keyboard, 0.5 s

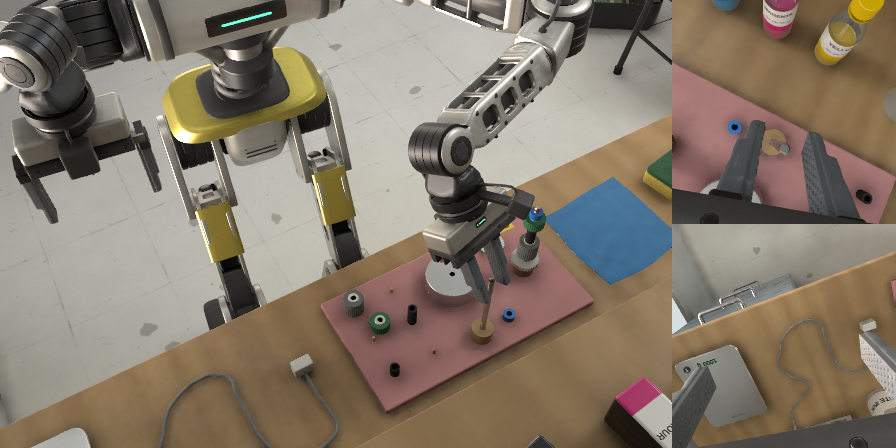R -306 632 552, 0 100 0, 94 0 35, 110. L 157 821 537, 33 87 -35, -73 0 -68, 30. Base. Camera 970, -5 79 62, 100 6 0

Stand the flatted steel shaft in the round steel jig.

L> f33 x17
